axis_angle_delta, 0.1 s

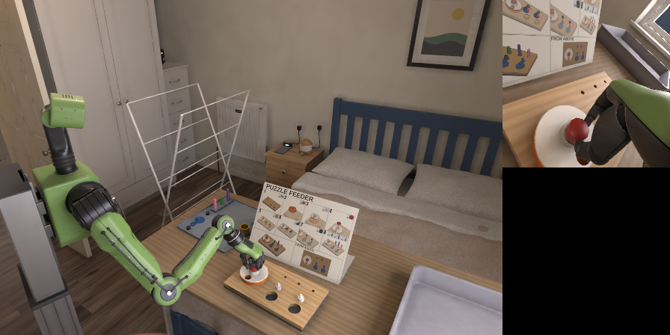R 519 -375 76, 0 0 -100, 64 -77 0, 13, tips 15 27 122, 15 66 124, 6 43 71, -10 41 63. Base. Camera -125 -1170 995, 57 70 -44, 77 -64 -2

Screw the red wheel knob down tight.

position: 1.6 -0.4 0.1; rotation: 0.03 0.00 1.00 1.0; gripper: 2.8; thumb: 0.0 -1.2 0.3; index: 0.0 1.0 0.2; middle: 0.0 0.0 0.3; ring: 0.0 0.0 0.3
base: 0.0 0.0 0.0
